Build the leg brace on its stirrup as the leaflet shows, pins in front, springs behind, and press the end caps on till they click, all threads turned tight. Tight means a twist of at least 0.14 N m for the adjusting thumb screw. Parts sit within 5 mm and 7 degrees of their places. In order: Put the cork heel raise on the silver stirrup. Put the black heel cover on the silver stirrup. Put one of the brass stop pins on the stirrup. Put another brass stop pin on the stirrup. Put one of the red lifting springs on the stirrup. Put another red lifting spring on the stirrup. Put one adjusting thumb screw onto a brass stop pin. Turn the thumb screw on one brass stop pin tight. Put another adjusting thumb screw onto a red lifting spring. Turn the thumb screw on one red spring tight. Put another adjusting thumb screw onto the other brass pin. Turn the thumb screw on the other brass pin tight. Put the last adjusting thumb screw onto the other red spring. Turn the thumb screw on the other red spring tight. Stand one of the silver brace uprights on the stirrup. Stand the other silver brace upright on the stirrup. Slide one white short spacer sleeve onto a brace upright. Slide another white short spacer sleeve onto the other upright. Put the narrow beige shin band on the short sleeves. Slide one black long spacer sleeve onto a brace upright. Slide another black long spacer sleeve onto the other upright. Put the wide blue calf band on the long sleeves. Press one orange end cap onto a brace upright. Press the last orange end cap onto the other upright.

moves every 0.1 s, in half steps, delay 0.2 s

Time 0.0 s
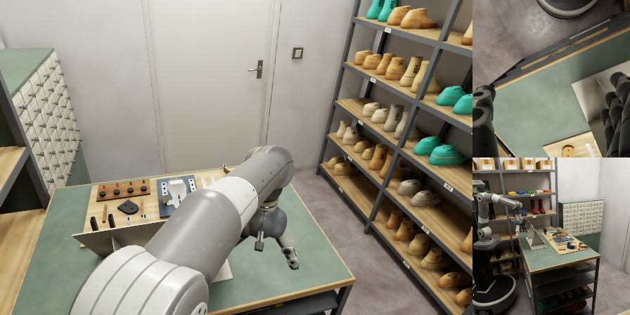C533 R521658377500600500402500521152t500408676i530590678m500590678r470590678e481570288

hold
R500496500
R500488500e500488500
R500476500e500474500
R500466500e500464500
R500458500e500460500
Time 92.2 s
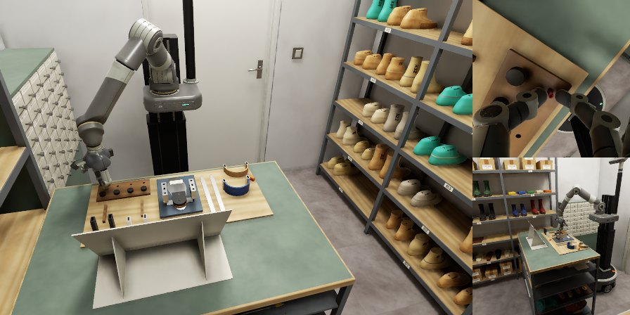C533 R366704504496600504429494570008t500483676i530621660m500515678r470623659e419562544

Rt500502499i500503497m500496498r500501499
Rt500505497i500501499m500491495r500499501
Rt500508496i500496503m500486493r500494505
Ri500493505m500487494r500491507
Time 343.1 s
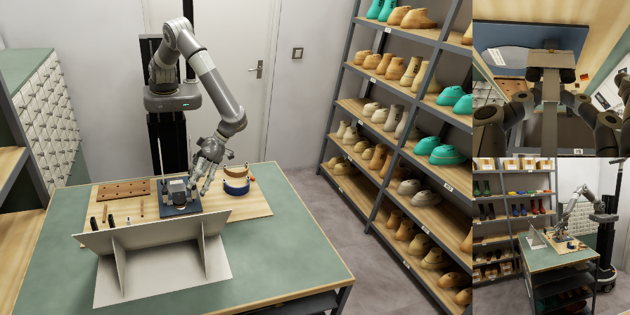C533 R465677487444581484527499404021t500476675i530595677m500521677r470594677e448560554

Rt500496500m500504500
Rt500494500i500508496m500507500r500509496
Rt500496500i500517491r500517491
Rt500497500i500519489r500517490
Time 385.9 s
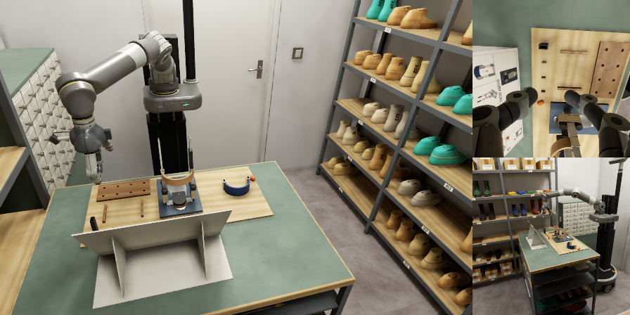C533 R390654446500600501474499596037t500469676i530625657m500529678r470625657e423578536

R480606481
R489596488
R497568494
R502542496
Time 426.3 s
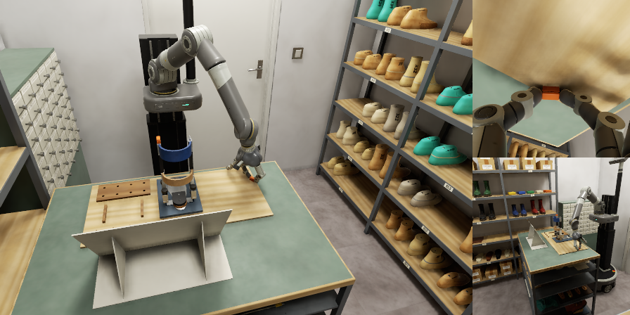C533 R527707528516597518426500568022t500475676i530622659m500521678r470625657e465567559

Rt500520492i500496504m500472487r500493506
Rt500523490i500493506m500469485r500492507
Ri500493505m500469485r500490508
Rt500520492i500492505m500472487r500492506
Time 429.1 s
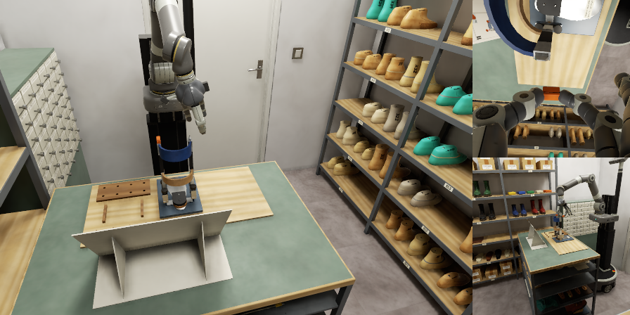C533 R469623492523597506472500596018t500478675i530595676m500520678r470594676e428532580

R477504484501502501500
R490510493t500518493i500499500m500470486r500500501
R496506498t500512496i500498501m500478491r500498501
Rt500508497i500498501m500484494
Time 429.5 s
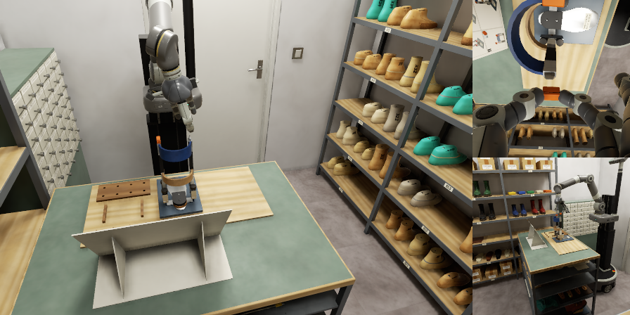C533 R463622488523597507474500596018t500478675i530595677m500520678r470594676e427534577

Ri500499500r500499501
Rt500509497r500501500
R501506499i500501499
R500516497503500500500
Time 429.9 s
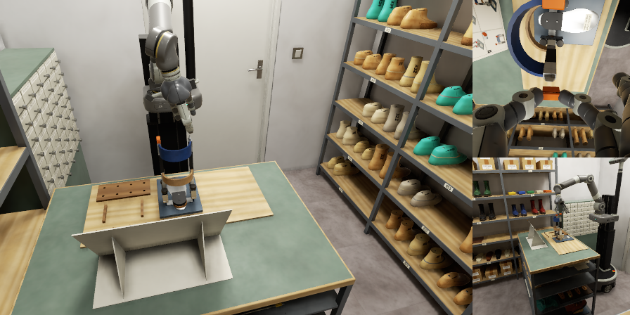C533 R463622488523597507474500596019t500477676i530592677m500520678r470593677e427534577

R500524494
R500528494503500500500
R501524499503500500500
R500518500
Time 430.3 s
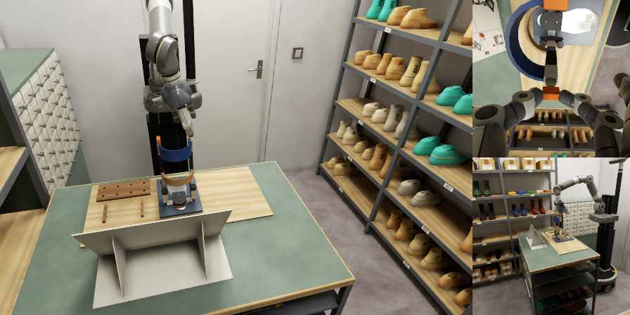C533 R463627487523597509474498596019t500477676i530594676m500520678r470594677e427535575

R500514500
R500514500
R500514500
R500514500
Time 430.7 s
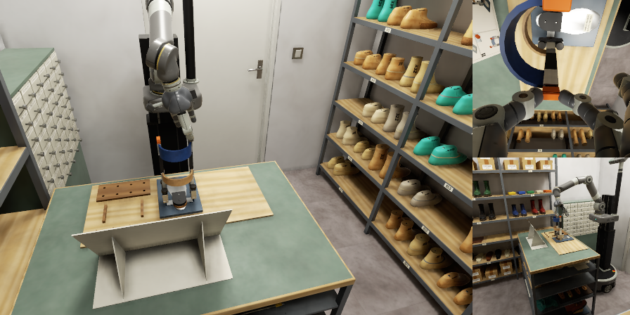C533 R463631487523597509474497596019t500477676i530594676m500520678r470594677e428536573

R499514501t500511497i500501500m500483494r500501499
Rt500513495m500480492
Rt500515495m500477491
Rt500517494m500474489
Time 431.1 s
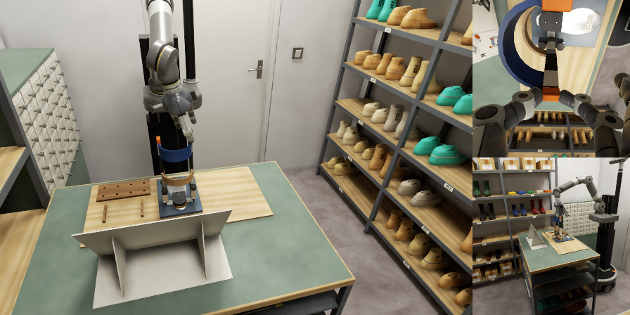C533 R463631487523597509474498596019t500477675i530595676m500519677r470594676e428536573

Rt500519493m500471487
R500506500t500521492m500468485
R500496500e493500498
R500486500
R500476500t500519493i500499500m500471487
R500470500t500513495i500498501m500479492r500498501
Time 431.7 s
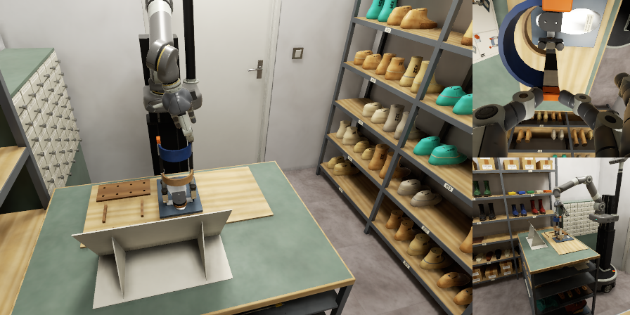C533 R463630487523597509474497596018t500477676i530595676m500519677r470594676e427536573

R500474500t500509497i500498501m500485495
R500482500i500499500r500499501
R500492500t500512496i500501500m500481493
Rt500514495m500478491r500501500
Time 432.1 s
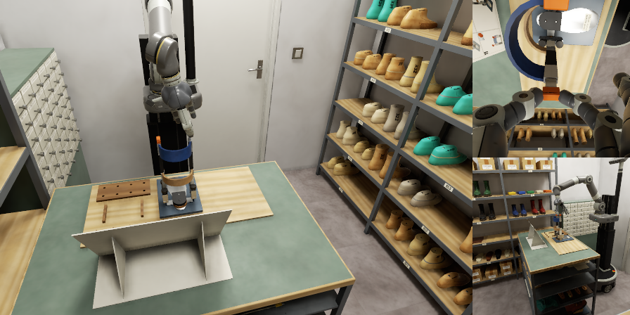C533 R463625487523597509474497596019t500477676i530593677m500520678r470593677e427535574

Rt500516494m500475489
Rt500518493m500472487
R499504501t500522491m500468484
R498510504
R498518507
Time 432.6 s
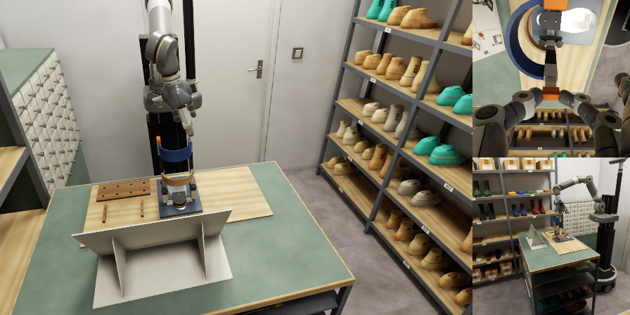C533 R463625487523597509474497596019t500477676i530595677m500519677r470594677e427535574

R500522508t500521491
R498520507
R498518504
R500512500
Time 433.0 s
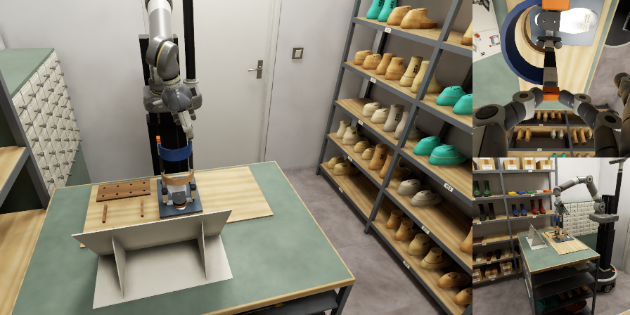C533 R462629488523597509474497596018t500478676i530595677m500519677r470594677e427535575

R503506497
hold
hold
R500502500
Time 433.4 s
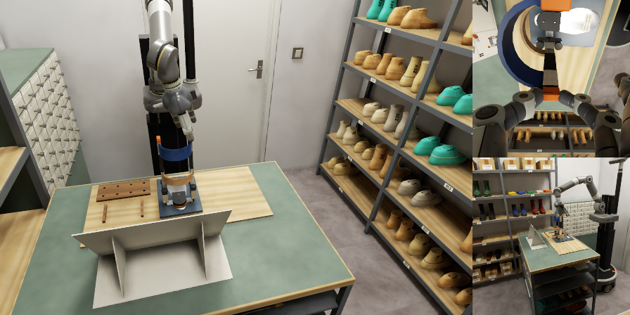C533 R463631488523597509474497596018t500478675i530595677m500519677r470594677e427536574

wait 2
Rt500511496m500483493
Rt500499500m500499500
Rt500498500m500501500
Rt500497500m500502500
Rt500497500m500503500
Rt500495500i500509496m500505500r500509496
Rt500495500i500517491m500505500r500517491
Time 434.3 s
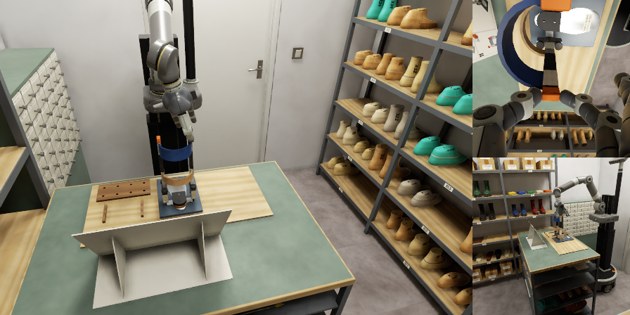C533 R463631488523597509474497596024t500475676i530595677m500522678r470594677e427536574

Rt500495500i500521487r500521487
Rt500496500i500517488r500520486
Rt500497500i500514489r500514489
Ri500510492r500510492
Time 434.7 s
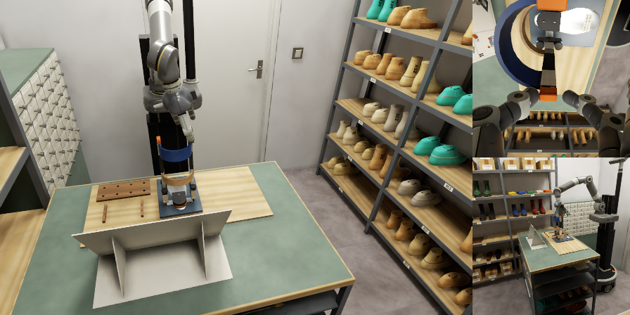C533 R463631488523597509474497596034t500470676i530614666m500527678r470614665e427536574

hold
Rt500501500i500503497
Rt500502500
hold
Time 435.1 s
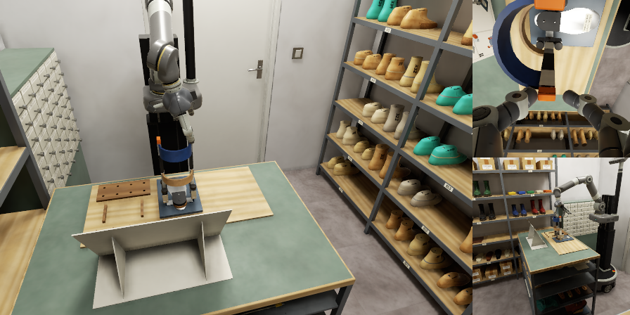C533 R463631488523597509474497596035t500468676i530624658m500527678r470624658e427536574

R499500501i500501499
R498500504
R498500507
R498500510r500501499
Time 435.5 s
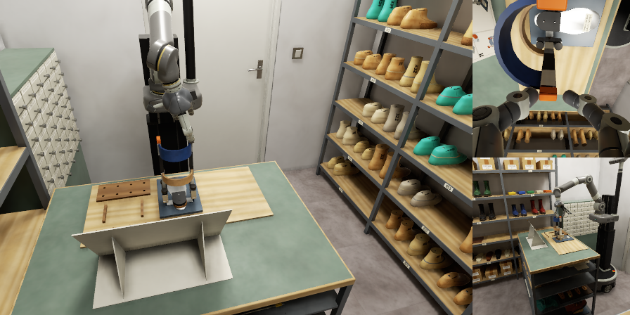C533 R463631488523597509474497596034t500470676i530625657m500527678r470624657e427535574

R495500510t500501501
R497500508
R498500507
hold
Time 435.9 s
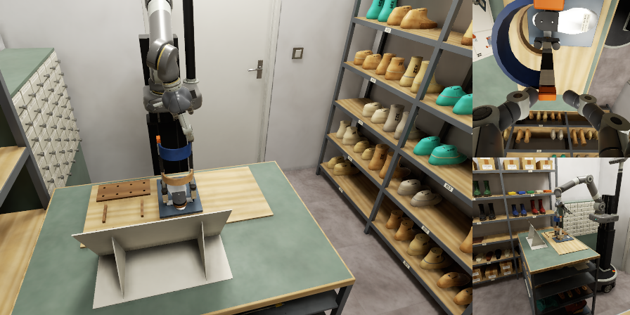C533 R462631490523597509474498596034t500470676i530625657m500527678r470625657e426534576

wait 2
R500502500t500502499
R501502499
R500502497
R502502496
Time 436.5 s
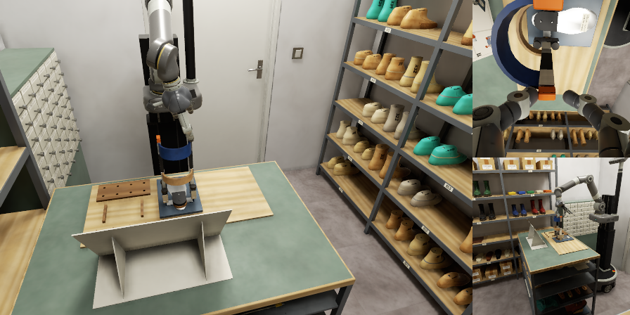C533 R462631490523597509474497596034t500470676i530625657m500527678r470625657e426534576

R502502496
R502502496
R502500496
R502500496
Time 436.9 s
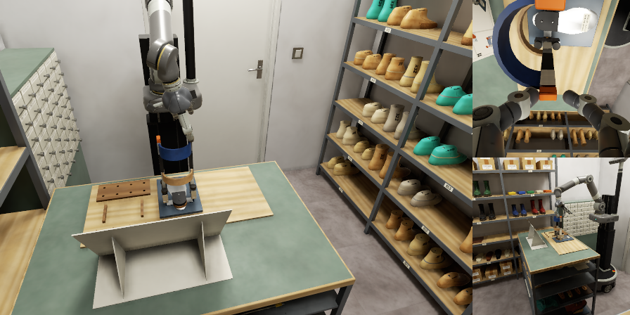C533 R462631489523597509474497596033t500471676i530625657m500527678r470625657e427535575

R502500496t500499500
R500500494
hold
R500500497
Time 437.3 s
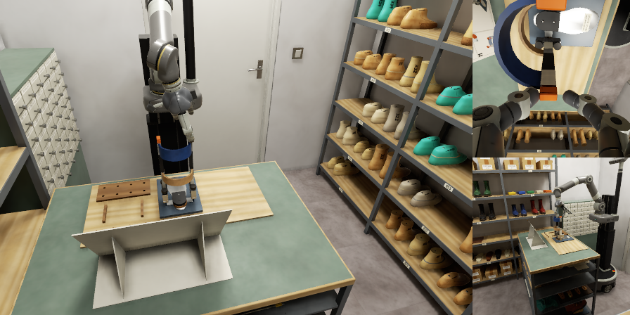C533 R463631488523597509474497596033t500471676i530625657m500527678r470625657e427535574

hold
hold
R500486500
R499468501
R492456512499500501500
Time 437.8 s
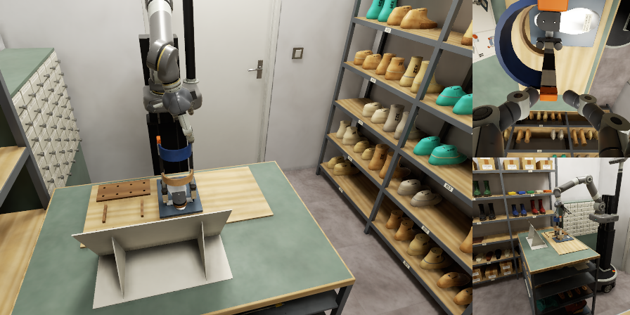C533 R463631488523597509474497596033t500470676i530625657m500527678r470625657e427535574

R483450526498500504500
R467446550498500510500
R450444573495500515500
R441450590491500522500
